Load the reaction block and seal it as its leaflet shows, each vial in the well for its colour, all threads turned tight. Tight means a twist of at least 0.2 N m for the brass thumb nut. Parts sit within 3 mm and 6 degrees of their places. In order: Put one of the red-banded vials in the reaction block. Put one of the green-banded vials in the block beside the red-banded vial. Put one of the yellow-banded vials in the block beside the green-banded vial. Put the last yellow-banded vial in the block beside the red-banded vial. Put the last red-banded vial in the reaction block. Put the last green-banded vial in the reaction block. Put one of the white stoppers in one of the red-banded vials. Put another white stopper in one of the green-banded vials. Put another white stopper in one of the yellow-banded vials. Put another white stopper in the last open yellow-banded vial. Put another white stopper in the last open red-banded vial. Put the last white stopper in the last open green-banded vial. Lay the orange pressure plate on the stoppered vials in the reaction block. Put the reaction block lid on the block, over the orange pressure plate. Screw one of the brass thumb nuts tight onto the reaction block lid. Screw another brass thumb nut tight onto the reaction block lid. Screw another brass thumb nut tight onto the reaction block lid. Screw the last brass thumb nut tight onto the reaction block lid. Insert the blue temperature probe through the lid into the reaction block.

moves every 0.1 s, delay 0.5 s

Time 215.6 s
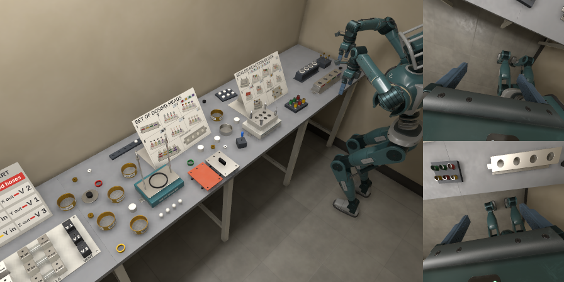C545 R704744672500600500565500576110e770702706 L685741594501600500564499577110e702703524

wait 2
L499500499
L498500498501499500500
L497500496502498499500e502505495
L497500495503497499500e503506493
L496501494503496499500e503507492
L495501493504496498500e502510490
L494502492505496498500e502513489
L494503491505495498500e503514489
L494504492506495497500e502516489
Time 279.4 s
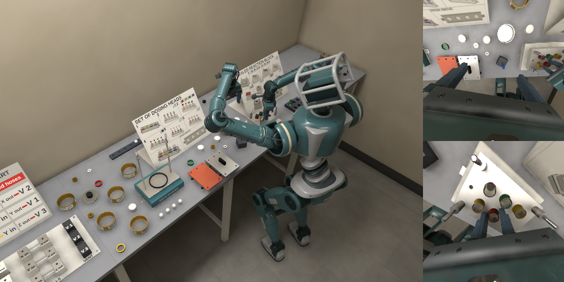C545 R583795598500600500495500600026e651727627 L523747566501600500588499547110e507713495

R531494533500516500500
R531499534500517500500e537499503
R531501534500517500500
R531500534500517499500
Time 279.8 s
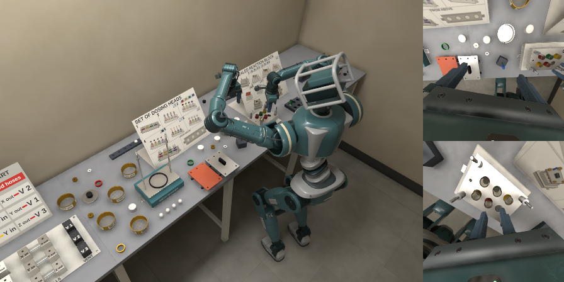C545 R587782602500600500496500600029e658721627 L523747565501600500588499547110e507713495

R532500534500518499500
R531501534500518500500
R532502534500517500500
R532508534500515500500e528506496
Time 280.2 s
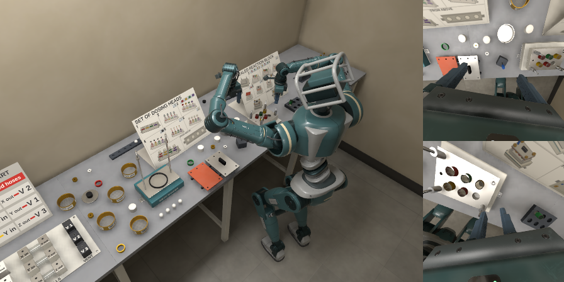C545 R600778617499600500518500598029e675720629 L523747566501600500588499547110e507713495

R530518532500512500500
R526527529500508500500
R522534524
R517533519
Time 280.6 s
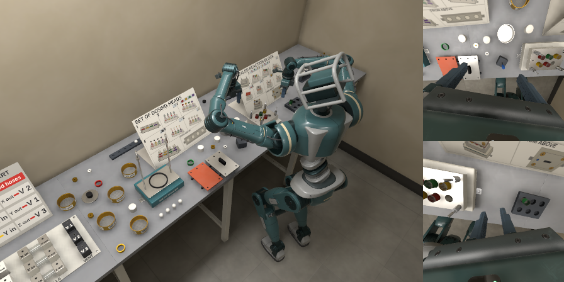C545 R614778632500600500544500590029e689723629 L523747566501600500588499547110e507713495

R512525513
R507515507
R503507503
hold
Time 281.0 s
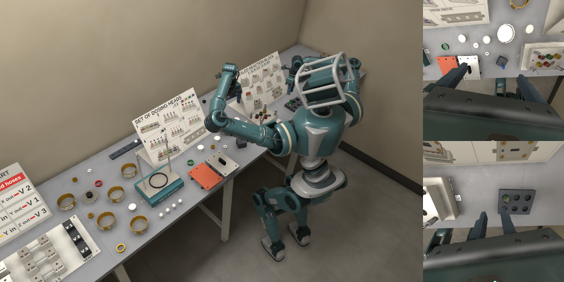C545 R627786645499600500559501580029e700728628 L523747565501600500588499547110e506713495

hold
R501507500
R502515500500500499500
R502519500e498503501
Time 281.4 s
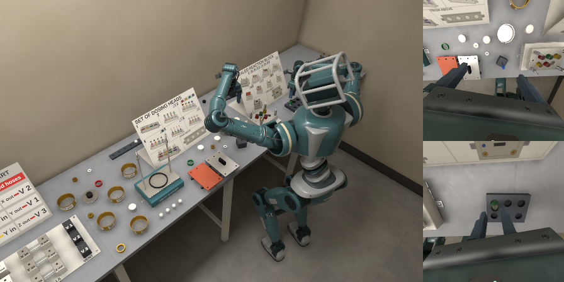C545 R632797652500600500560501580029e704733628 L523747566501600500588499547110e506713495

R500518500
R500515500
R500513499
R500507500
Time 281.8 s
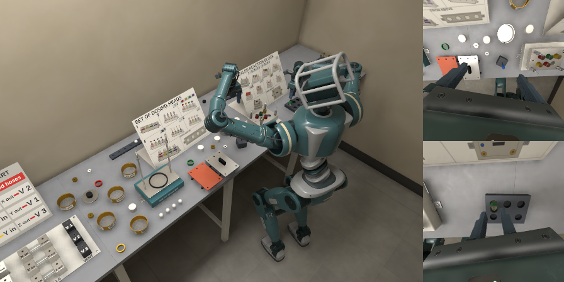C545 R633798652499600500560500580029e704734628 L523747565501600500588499547110e506713495

hold
R500500500
R500500500501500500486
hold
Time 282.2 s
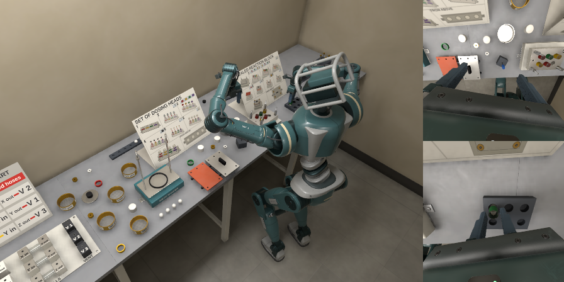C545 R633806652500600500560500580029e703736629 L523747565501600500588499547110e507713495

hold
hold
hold
R500500500500500500494
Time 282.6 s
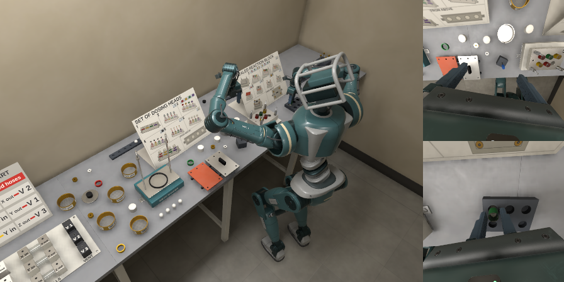C545 R633808652500600500560500580029e703737629 L523747566501600500588499547110e507713495

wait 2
R500495500
R500490500
R500485500
R500482500
R499477499
R497471497
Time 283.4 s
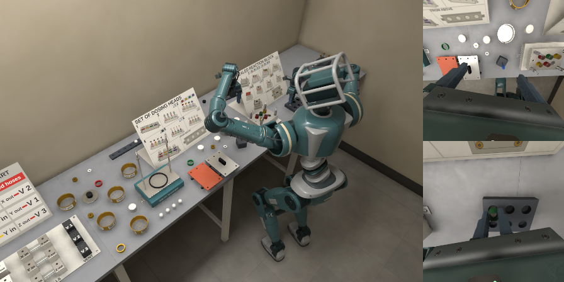C545 R633808652500600501560499580020e703737629 L523747566501600500588499547110e507713495

R494463493e497483498
R491455490e495478497
R490452489
R489452488
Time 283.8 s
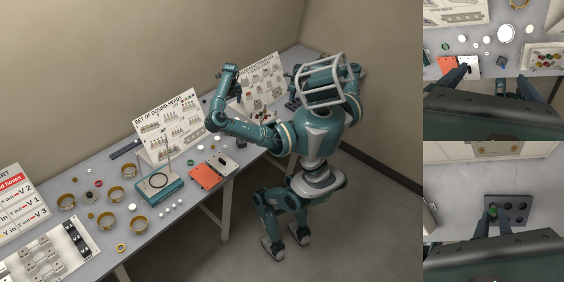C545 R633801652500600501560499580020e704735629 L523747566501600500588499547110e507713495

R485456484499496500500
R480463479499492500500
R474476473500487500500e478484500
R471490469500484500500e476488501
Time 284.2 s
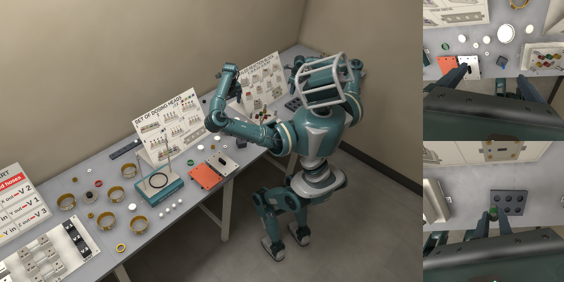C545 R630783649500600501560499580020e703728627 L523747566501600500588499547110e507713495

R470498468499483500500e475492502
R471499469499482500500
R471500469500482500500
R471501469500483501500
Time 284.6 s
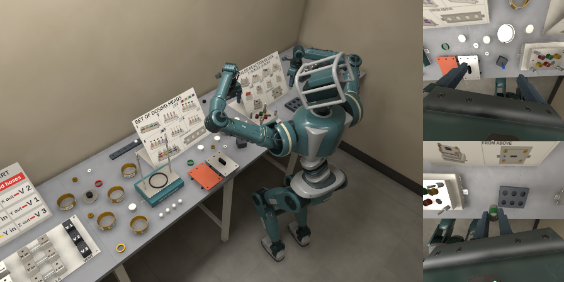C545 R623766641500600500553500585020e697720627 L523747566501600500588499547110e507713495

R471502469499483501500
R471504469499483500500e468496498
R473515472500485500500e469500498
R475528474500488500500e471508500
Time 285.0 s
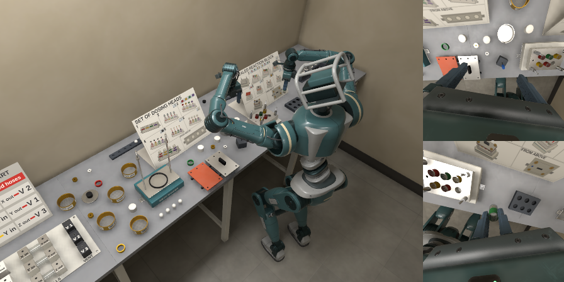C545 R610764627501600500529500596020e686716627 L523747566501600500588499547110e507713495

R482537481500494500500e478513502
R488540487500498501500
R493534492
R496524495
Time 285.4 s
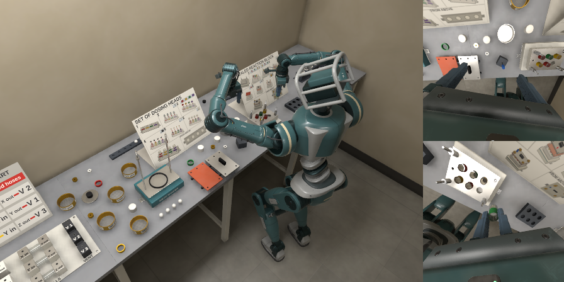C545 R597766613501600500503500600020e673715627 L523747566501600500588499547110e507713495

R498511498
hold
R500500500
hold
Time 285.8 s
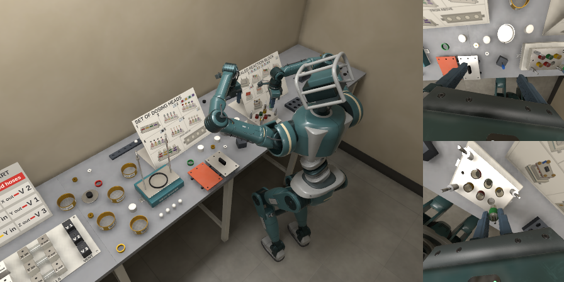C545 R590782605500600500495500600020e662720628 L523747565501600500588499547110e507713495

hold
R500502500
R501504499500500499500
R501506499
R500506500
R500506500
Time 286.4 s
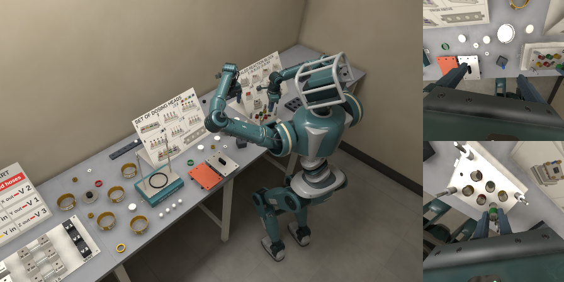C545 R589786604500600500495500600020e660723628 L523747566501600500588499547110e507713495

R500505500
R500505500
R500506500
R500506500
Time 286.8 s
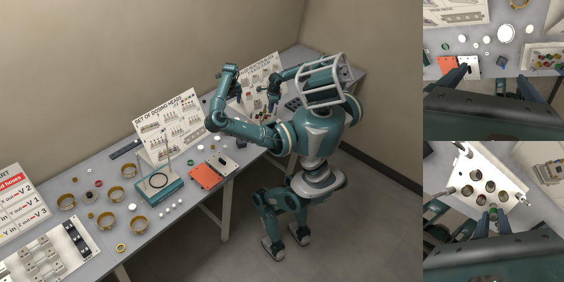C545 R589788604501600500495500600020e660724629 L523747565501600500588499547110e507713495

R500506500
R500505500
R500505500
R500506500
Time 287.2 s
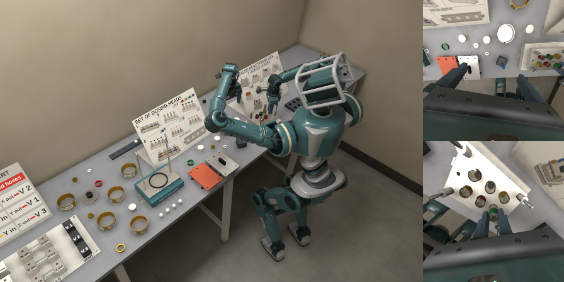C545 R589790604501600500495500600020e660725629 L523747565501600500588499547110e507713495

R500506500
R500506500
R500504500
hold
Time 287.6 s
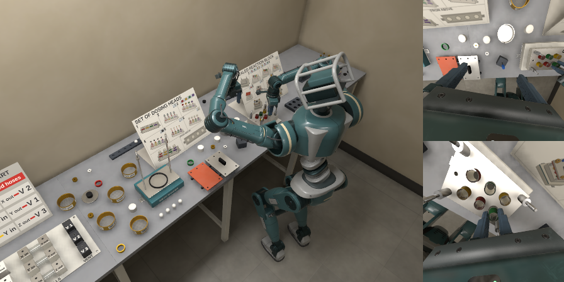C545 R589793604501600500495500600020e659726629 L523747566501600500588499547110e507713495

hold
R500501500500500500510
R500501500500500500507
hold
